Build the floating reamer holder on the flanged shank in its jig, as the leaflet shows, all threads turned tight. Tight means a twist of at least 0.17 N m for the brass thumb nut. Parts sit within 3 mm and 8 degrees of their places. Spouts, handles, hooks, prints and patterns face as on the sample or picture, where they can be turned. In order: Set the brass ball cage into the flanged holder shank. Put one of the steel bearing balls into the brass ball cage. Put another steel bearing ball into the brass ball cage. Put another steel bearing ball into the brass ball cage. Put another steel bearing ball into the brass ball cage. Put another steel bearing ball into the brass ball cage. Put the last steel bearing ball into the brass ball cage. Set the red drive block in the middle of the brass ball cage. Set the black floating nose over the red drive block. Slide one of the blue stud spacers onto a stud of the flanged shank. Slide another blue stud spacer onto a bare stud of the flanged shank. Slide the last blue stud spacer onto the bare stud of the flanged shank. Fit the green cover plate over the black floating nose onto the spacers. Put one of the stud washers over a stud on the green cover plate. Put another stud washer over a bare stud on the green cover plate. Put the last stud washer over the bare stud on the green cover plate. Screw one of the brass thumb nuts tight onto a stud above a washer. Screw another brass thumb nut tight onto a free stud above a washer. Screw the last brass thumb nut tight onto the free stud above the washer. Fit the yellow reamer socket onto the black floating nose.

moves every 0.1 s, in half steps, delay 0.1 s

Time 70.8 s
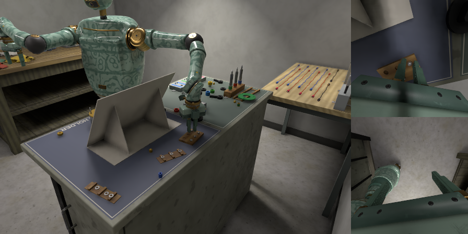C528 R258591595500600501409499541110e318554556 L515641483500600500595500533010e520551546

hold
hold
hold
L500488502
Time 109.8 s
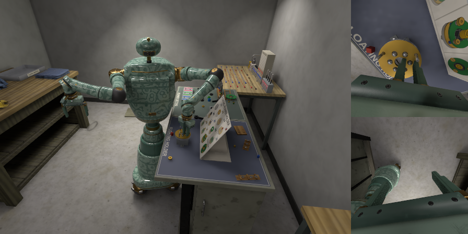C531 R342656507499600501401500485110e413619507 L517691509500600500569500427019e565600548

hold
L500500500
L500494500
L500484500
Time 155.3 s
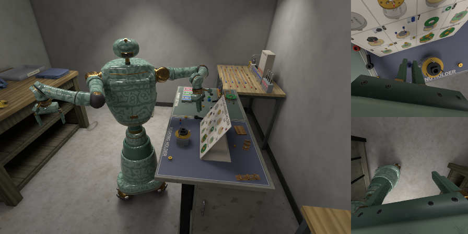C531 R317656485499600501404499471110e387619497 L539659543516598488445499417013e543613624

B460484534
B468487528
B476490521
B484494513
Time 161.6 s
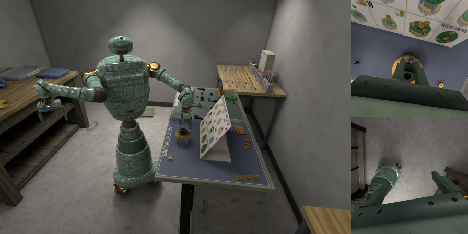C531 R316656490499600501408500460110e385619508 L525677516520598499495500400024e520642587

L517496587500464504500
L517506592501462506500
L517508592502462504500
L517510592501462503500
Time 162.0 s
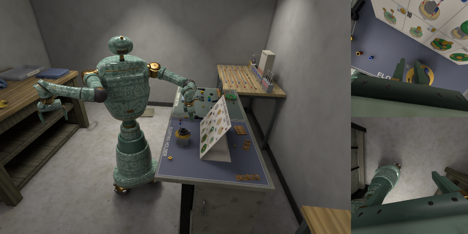C531 R317656490499600501408500460110e385619508 L529677535517598504523500403024e528638603

L517510592501462503500
L517508592500462504500
L517510592500462504500
L517510592501462503500
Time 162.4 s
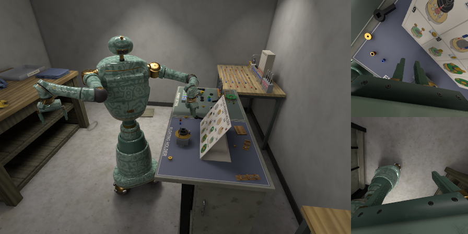C531 R317656490499600501408500460110e385619508 L533679554513599507549500413024e532633622

L517508592501462503500
L515508591498464503500
L516508589498464503500
L516506589499464502500
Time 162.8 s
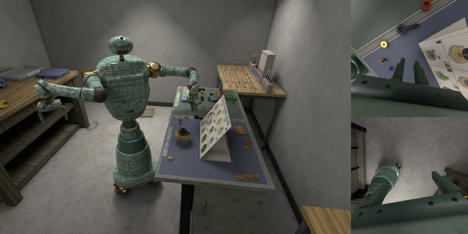C531 R317656490499600501408500460110e385619508 L537681574509599509571500430024e531623642

L517506587499464502500
L516506589499464502500
L516508589499464502500
L517508587499462502500
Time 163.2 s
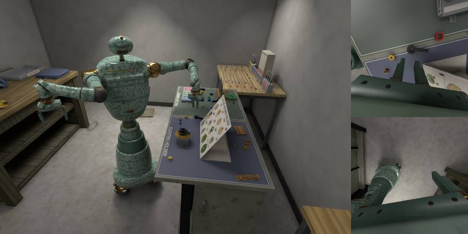C531 R316656490499600501408499460110e385619508 L540683593506599509588500452024e526609657

L516506586498462503500
L516506586497464501500
L516506589497464501500
L516506589497464501500
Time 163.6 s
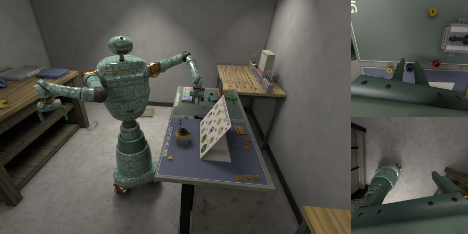C531 R316656490499600501408499460110e385619508 L544685612502600508598500478024e517597667

L517508587497464501500
L517508587497464501500
L517506587498464499500e466484530
L517506587498464499500
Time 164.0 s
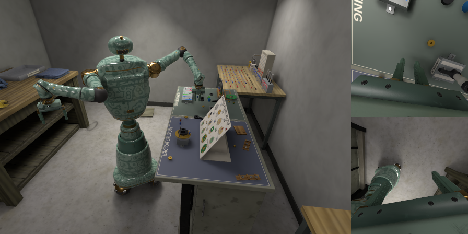C531 R317656490499600501408499460110e385619508 L548686631500600506600500506024e509591674

L517508587498464499500
L517508587498464499500
L516506586498464499500
L517506587498462499500
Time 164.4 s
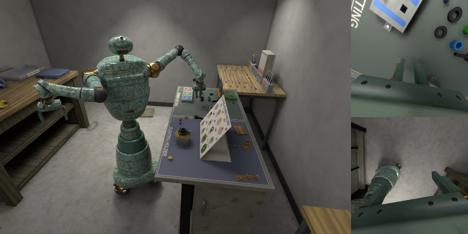C531 R317656490499600501408500460110e385619508 L552688650499600504594500533024e504589679

L517506587498462499500e483508520
L518508586498464499500e483512520
L517508587498464499500
L517506587499464497500
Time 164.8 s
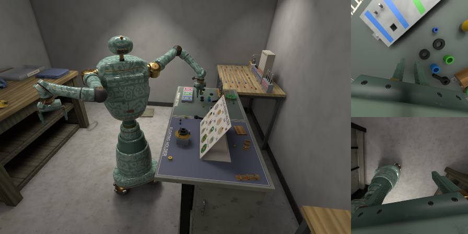C531 R316656490499600501408500460110e385619509 L555690667498600502583501555024e501591682

L517506587499464497500
L516516579499468497500
L513530565499472497500
L509536544499482497500
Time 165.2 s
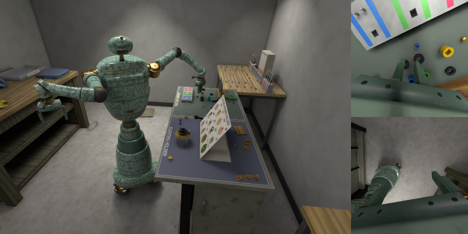C531 R316656490499600501408500460110e385619508 L559694686500600500564500577024e501597685

L504534519500492500500
L500522504
L500510500
L500502500
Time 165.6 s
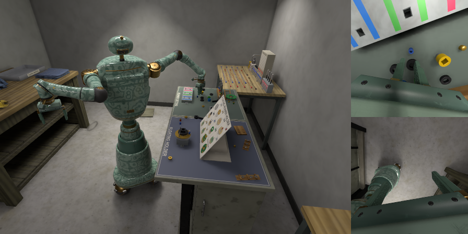C531 R317656490499600501408499460110e385619509 L560700689499600500561501579024e502601685

hold
hold
L488504507
L479510515
L476514518
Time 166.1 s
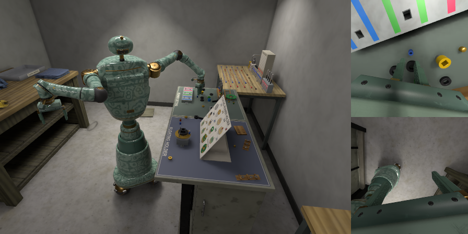C531 R317656490499600501408499460110e385619508 L558701690499600500561500579024e501601686

L479514515
L486514510
L495514504
L500514500
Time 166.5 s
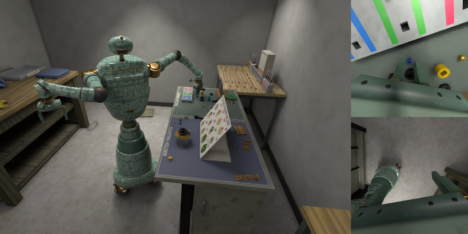C531 R316656490499600501408499460110e385619509 L555704693500600500561500579024e499602687

L500514500
L499512502
L500510500
L500506500
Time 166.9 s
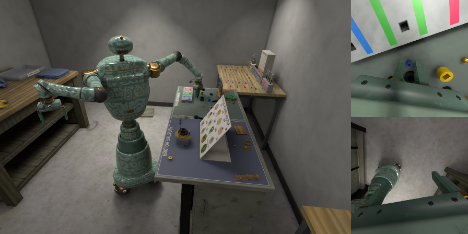C531 R316656490499600501408499460110e385619509 L555707693499600500561500579024e501605687

hold
hold
L500500500501500498476
hold
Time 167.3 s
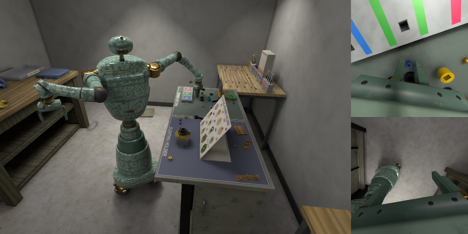C531 R316656490499600501408499460110e385619509 L555707693500600500561500579013e501605686

L498498499500500500500
hold
L499500502
hold
hold
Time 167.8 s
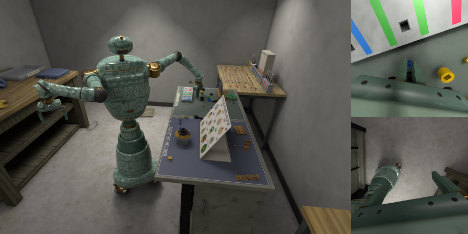C531 R316656490499600501408499460110e385619509 L555707693500600500561500579013e501605687

hold
L500484500
L501466498
L499442494
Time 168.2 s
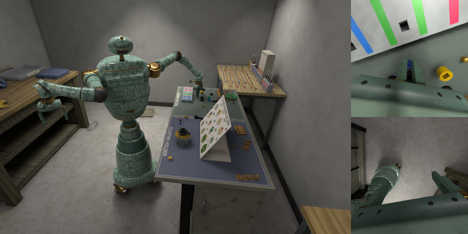C531 R317656490499600501408499460110e385619509 L555704692500600500561500579013e500602687

L494426484
L485438450500504500500
L478460417499508502500
L474476397499510502500
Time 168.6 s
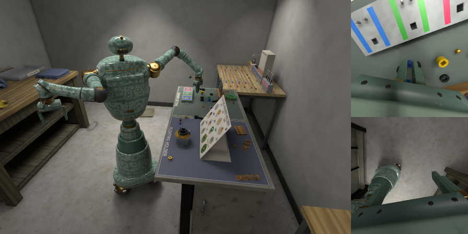C531 R316656491499600501408499460110e385619509 L552691682500600501564499577013e496590685

L471484393497508501500
L470488392497508501500
L470488392499510502500
L471488391500510500500
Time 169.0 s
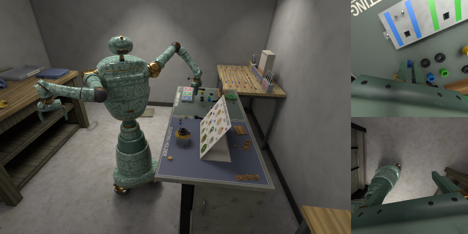C531 R316656490499600501408499460110e385619509 L546688659500600501569500572013e499582679

L471490391498508499500e521482471
L471490391497508501500e523490472
L471488391497510501500e528494468
L470486392499510502500
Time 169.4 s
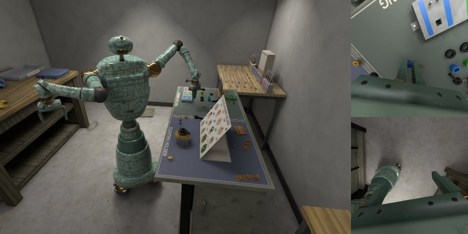C531 R316656490499600501408499460110e385619509 L540685636500600500574500568013e504578671

L471486393499510502500
L471488393497508501500
L471488393498508499500
L471488393500510500500
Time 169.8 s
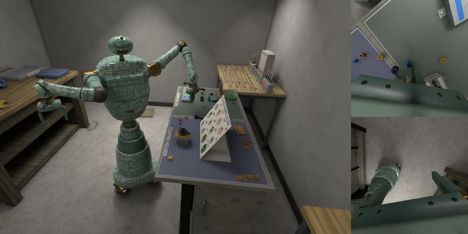C531 R316656490499600501408499460110e385619509 L533682612500600501578500563013e512580662

L471488393499510502500e548542459
L471488393497508501500e549554460
L473488399498508499500
L481490426498506499500
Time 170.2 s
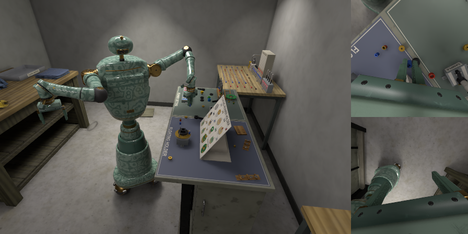C531 R317656490499600501408499460110e385619509 L527680590500600501582499557013e523590653

L489494457497504501500
L492494471e513534492
L493496474500502500500e515544491
L493496474500502500500e515554491
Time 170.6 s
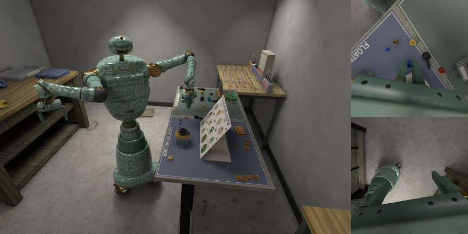C531 R316656490499600501408499460110e385619509 L525679582500600500583500555013e526597650

L493496474500502500500e514562493
L485498476502502501500e513624494
L489498476502502501500e502692489
L496496466498504499500e494666465
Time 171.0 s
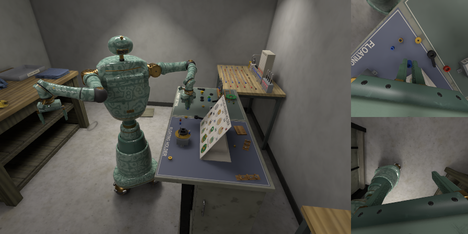C531 R316656490499600501408500460110e385619509 L522678576499600501584501554013e529626647

L493498455e497594446
L484492440499506497500
L481490433500506500500
L477490418500506500500
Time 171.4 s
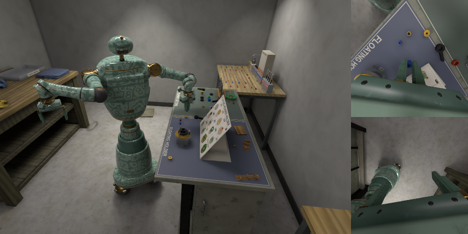C531 R316656490499600501408499460110e385619509 L520677564499600501586500551013e529640633

L473488402498508499500
L470484392498510499500
L470484392498510499500
L470486392497510501500
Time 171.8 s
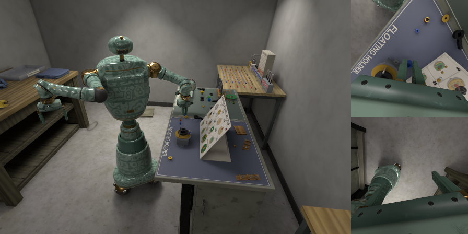C531 R316656490499600501408499460110e385619509 L514674542500600501589499545013e527643608

L472490396497508501500
L476504413497508501500e460516415
L480520435497506501500e459530438
L488530466
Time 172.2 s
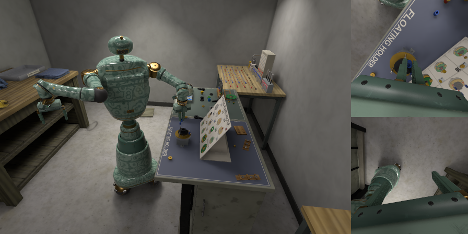C531 R316656490499600501408499460110e385619509 L509675522500600501592500539013e519646589

L498530492
L501520503
hold
hold
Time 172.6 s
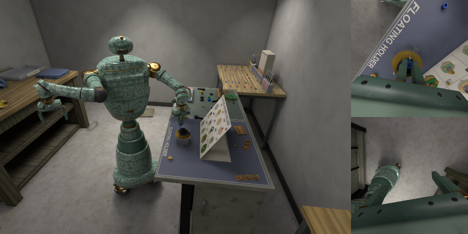C531 R317656490499600501408499460110e385619508 L508679521500600500592500539013e517649589

hold
L498500506e507492507
L498502511e511490512
L499508509e508496510
L500512504e503502507
